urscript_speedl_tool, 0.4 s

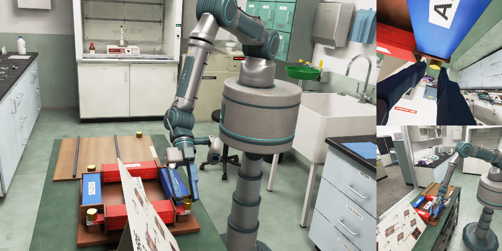R 43 514 809, 20 64 -74, 96 0 27, 30. Base. Camera 1492, 2 35 94, 100 -6 0

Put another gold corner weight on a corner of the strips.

speedl(in_tool([0.002, -0.019, 0.000, 0.00, 0.00, 0.00]), a=5)
rq_move(171)
set_base([0.000, 0.000, 0.000])
